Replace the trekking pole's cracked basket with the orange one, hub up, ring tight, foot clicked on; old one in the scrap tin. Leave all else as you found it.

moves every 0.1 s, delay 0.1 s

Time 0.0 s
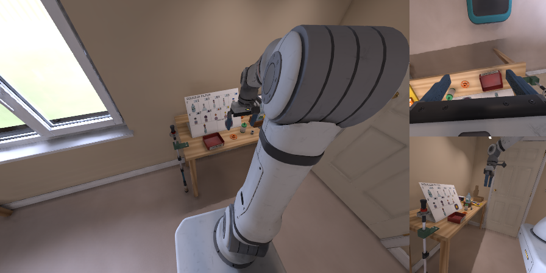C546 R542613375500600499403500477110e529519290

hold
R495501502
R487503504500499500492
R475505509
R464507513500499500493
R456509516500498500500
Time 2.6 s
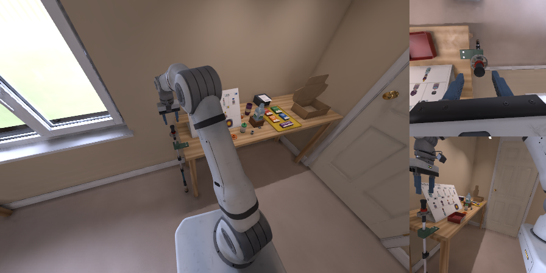C546 R451632407500600500407500463055e494542331

hold
hold
hold
R498508501
R497517503500500500486
R497525503
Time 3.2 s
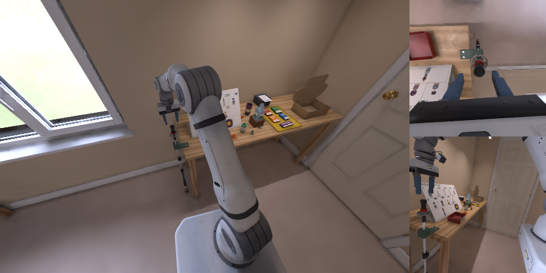C546 R451634408500600500407500464055e494543331

R498527502500500500485
R499522501
R500514500
R500507500
hold
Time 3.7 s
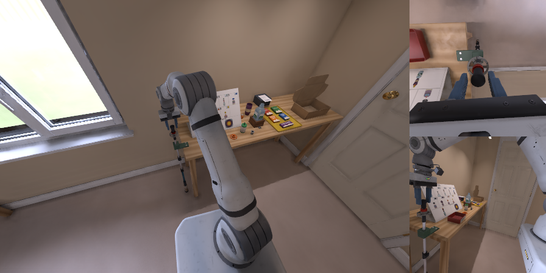C546 R450645408500600500407500463040e492547335

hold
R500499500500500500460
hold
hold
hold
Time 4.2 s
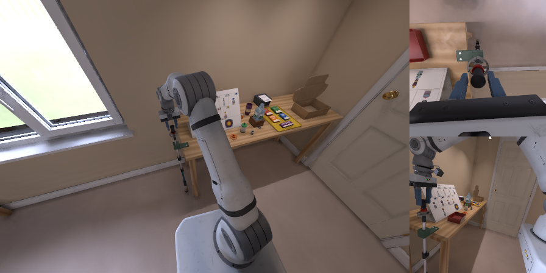C546 R450646408500600500407500464034e491547335

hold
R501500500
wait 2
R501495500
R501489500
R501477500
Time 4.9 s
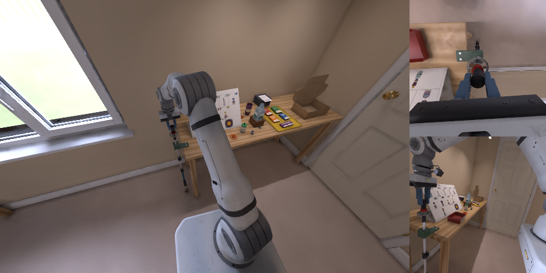C546 R450646408500600500407500463025e492547335

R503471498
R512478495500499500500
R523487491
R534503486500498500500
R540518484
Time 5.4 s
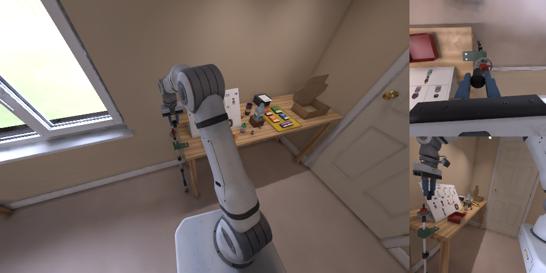C546 R456635406500600500407500462026e496541330

R541527484500498499500
R539529485
R533535486500498500500
R526542490500498500500
R517548494
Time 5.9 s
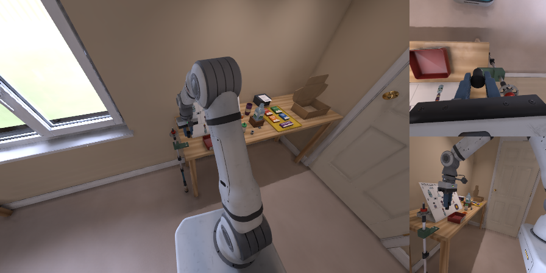C546 R476651398500600500409500459025e504537328

R508550497500498500500
R503551499500498500500
R501549500
R500541500500499500500
R500531500
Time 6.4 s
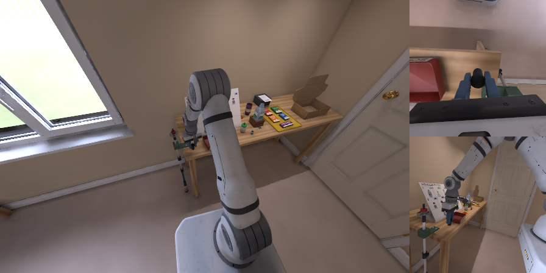C546 R480678396500600499410500457025e502546339

R500521500
R500513500501500500519
hold
R500501499
R500501500
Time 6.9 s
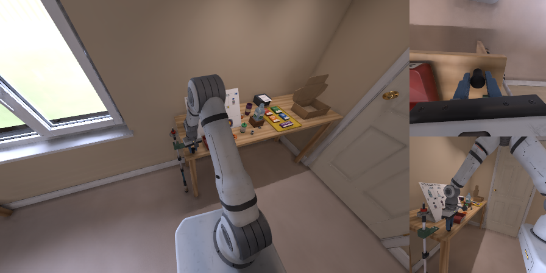C546 R480686396500600500410500456033e499552344

hold
hold
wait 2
R500491500
R500481500500501500500
R500468500500505500500
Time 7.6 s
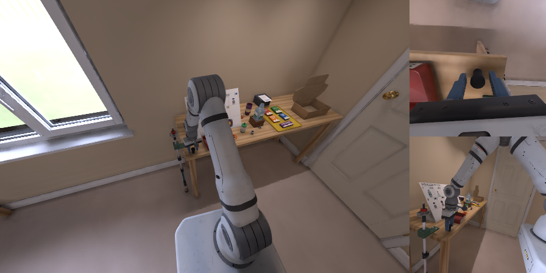C546 R480685396500600500410500456044e500552343

R500460499500511500500
R500454499500515500500
R499453500499517500500
R496455502499518500500
R491458503500519500500
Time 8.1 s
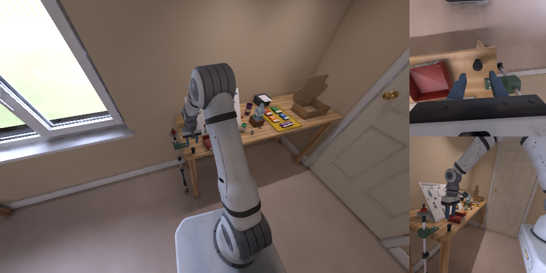C546 R480664396500600500403500476044e504541333

R485462505500519500500
R479466508500518500500
R471472512500518500500
R465476514499518501500
R461479515499518501500
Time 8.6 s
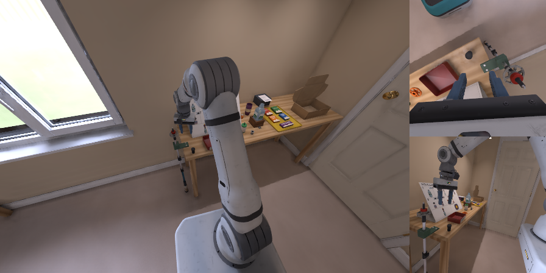C546 R470644400500600500401500510044e502537327

R461481516500519500500
R464488514500519500500
R470499511500518501500
R483516507500516501500
R494529503500514500500
